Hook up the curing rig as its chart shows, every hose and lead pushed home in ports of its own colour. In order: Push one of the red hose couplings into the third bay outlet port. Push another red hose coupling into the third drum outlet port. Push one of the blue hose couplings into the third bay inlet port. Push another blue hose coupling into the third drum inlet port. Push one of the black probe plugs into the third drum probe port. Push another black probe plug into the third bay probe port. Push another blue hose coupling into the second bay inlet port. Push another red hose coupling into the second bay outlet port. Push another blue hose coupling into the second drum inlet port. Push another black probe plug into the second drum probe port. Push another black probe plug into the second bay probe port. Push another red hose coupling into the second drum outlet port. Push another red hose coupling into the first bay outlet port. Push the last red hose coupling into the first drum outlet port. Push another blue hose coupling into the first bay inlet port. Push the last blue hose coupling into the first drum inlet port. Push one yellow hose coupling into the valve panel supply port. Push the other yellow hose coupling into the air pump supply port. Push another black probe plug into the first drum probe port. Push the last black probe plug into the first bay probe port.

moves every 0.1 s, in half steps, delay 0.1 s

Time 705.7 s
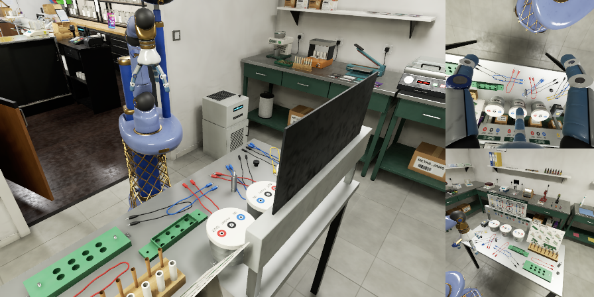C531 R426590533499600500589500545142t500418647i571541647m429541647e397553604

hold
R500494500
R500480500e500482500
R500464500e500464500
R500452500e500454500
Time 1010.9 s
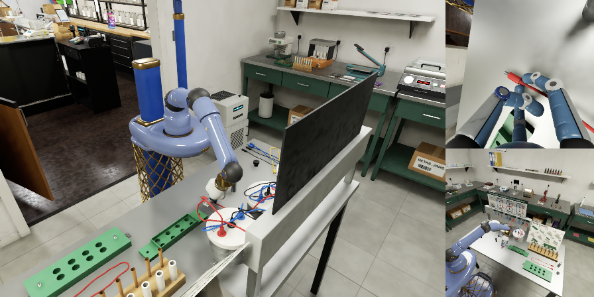C531 R485692474464583543554556437016t500528602i509505645m491505645e476596509

Ri491499494m509498494
Ri492501496m509501496
hold
Ri491500496m508500497
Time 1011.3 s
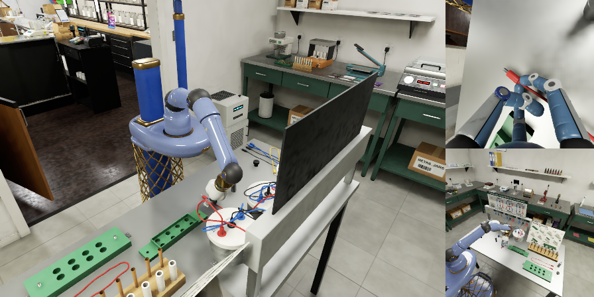C531 R484692474464583543554556437016t500528602i509504644m491504644e476596509

hold
hold
hold
R499484498
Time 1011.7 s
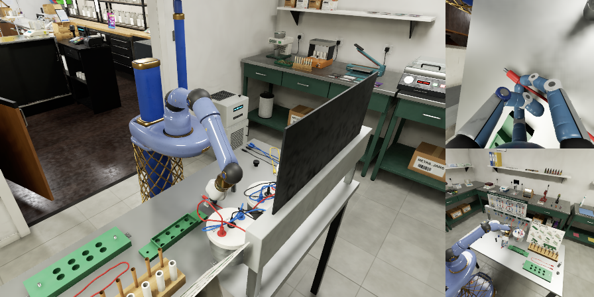C531 R485692474464583543554556437016t500528602i509504644m491504644e476596509

R499462494499500498500
R501434488495500496500
R503414485491500491500
R510404481485500485500
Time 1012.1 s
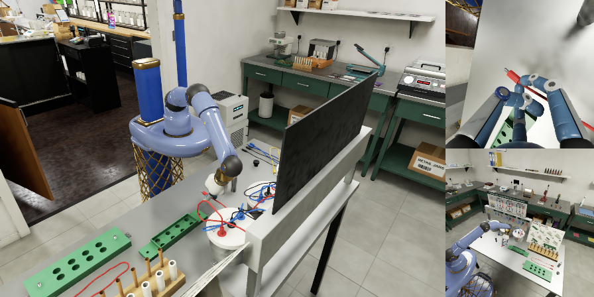C531 R485680472467586540555552435016t500528602i509504644m491504644e474588512

R517404480481498481500
R522406477476498476500
R524408476476500474500
R528412476473500474500
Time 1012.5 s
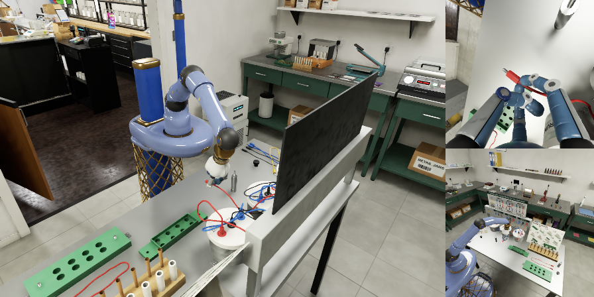C531 R490661467481595525563531429016t500528602i509504644m491504644e468573520

R531414477471498470500
R535418477470498468500
R535420477468500469500
R541424479467500467500
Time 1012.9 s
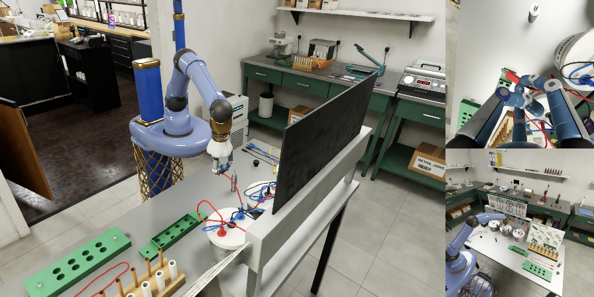C531 R497645461502600503567501426016t500528602i509504644m491504644e462560530

R545426479466498466500
R548430480466498466500
R554434483466498466500
R561442487466500466500
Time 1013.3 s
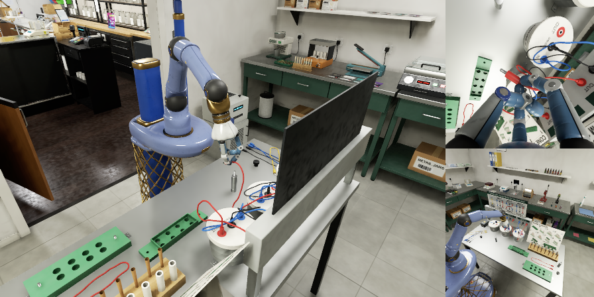C531 R508630456525595480564468430016t500528602i509504644m491504644e457552540

R567450490466498466500
R577466496469498466500
R583486504469498466500
R586510514469498466500
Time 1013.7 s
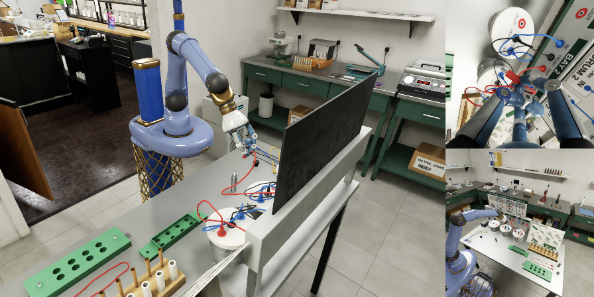C531 R522622454544582463556443440016t500528602i509505644m491504644e455549545

R583530520470500468500
R575552522472500472500
R566570522474500475500
R554582522476500476500e465552406
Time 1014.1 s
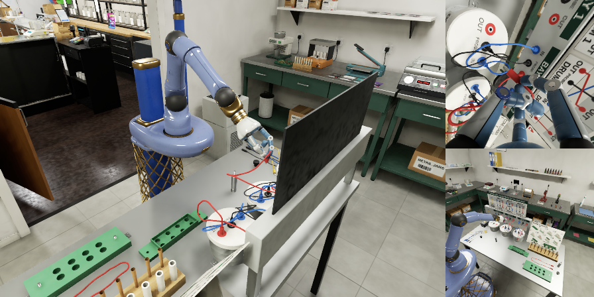C531 R540631458560560446540420456016t500528602i509505644m491504644e452551540

R542584521479498477500
R532580519485498483500
R520572512490498489500
R511552508495498494500
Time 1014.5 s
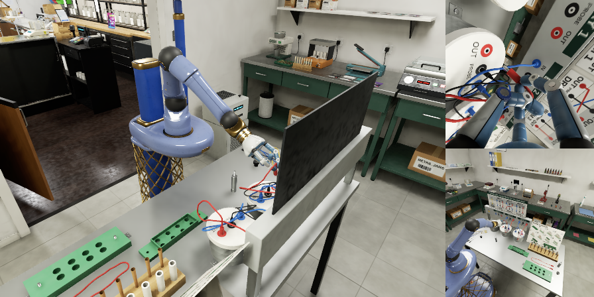C531 R547647462566546441531411466016t500528602i509505644m491504644e450564524

R504532503498500496500
R500516500
R501510502
R500504500
